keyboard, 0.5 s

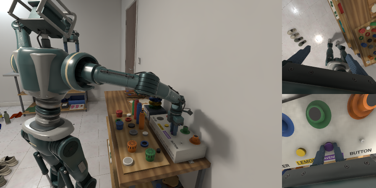R 221 491 753, 0 100 0, 28 0 -96, 26. L -524 80 1142, 0 100 0, 90 0 -44, 110. Base. Camera 583, 2 32 95, 100 -5 0

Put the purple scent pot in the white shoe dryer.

R> f1 z15
